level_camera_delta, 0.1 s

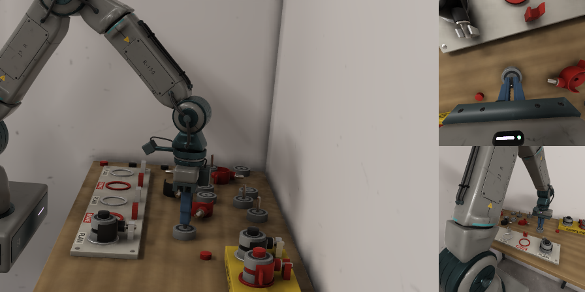R -30 499 1338, 1 100 0, 10 0 100, 6. Camera 543, 2 24 97, 100 -8 0

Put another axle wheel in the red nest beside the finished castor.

R497492500500500500494
